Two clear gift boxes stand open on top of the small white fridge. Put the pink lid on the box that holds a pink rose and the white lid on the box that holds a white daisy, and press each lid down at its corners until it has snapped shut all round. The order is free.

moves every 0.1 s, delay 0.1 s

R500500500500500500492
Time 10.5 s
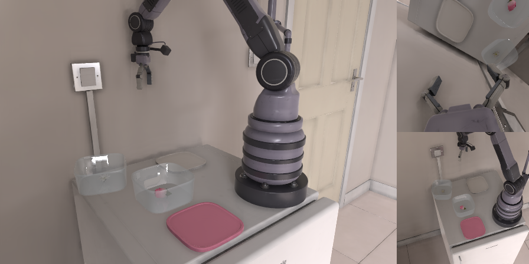C518 R454538490499600500486500401092

R501501498500496500500
R502503495501491499500
R506509483503481497500
R513518467504470496500
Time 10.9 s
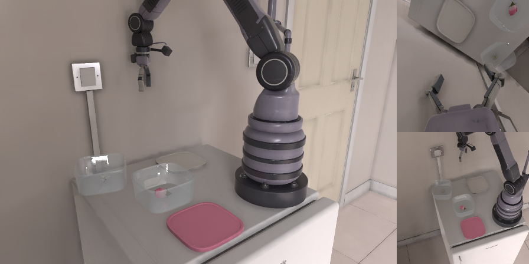C518 R455539488500600501495501400084

R518525454505464496500
R520528448505464496500
R521529445505465495500
R521529445504467495500
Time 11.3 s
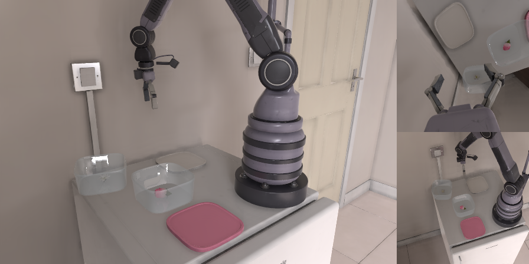C518 R462549469504599510545507411084

R521530446504468496500
R521531447504469496500
R521531447504469496500
R521531447503470496500
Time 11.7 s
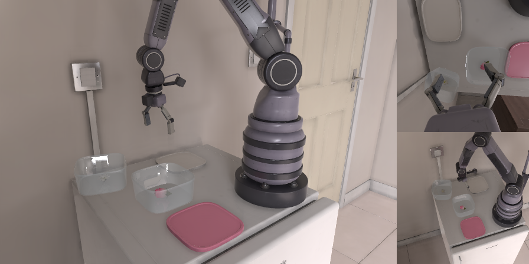C518 R471562446503598519581508442084

R521531447503470496500
R521532447504469496500
R521532448504469496500
R520533448504469496500
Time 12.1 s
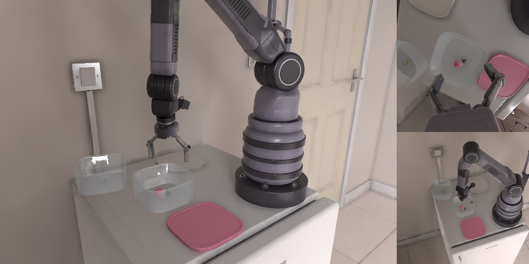C518 R480576423499597526599505484084

R519534449504468496500
R519535449504466495500
R517534454504467495500
R514531463503470496500
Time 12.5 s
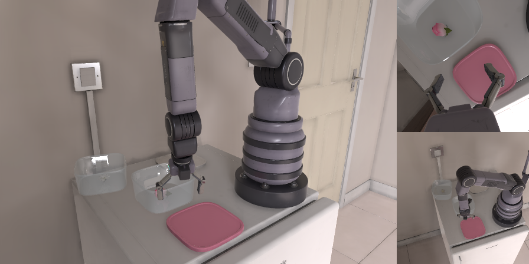C518 R488590401492595530595498531084

R509524475502476497500
R504516486502483498500
R502509494501491499500
hold
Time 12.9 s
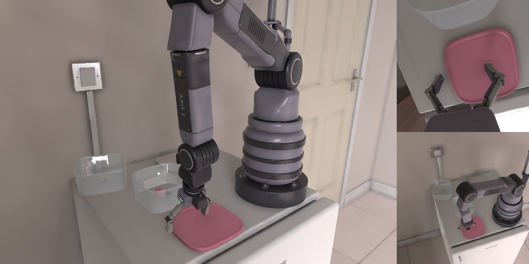C518 R491600392486594530580493559084

R500500500500499500500
hold
R500500500500500500500
R500501500
R499504500
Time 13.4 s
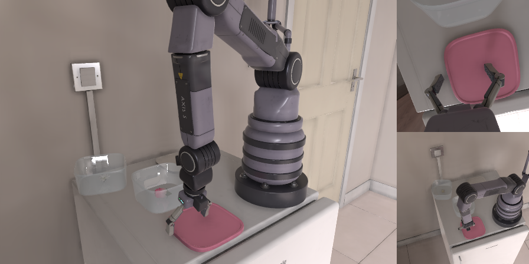C518 R491600392486594530579493560084

R499505499
R499505499
R500505500
R500505500
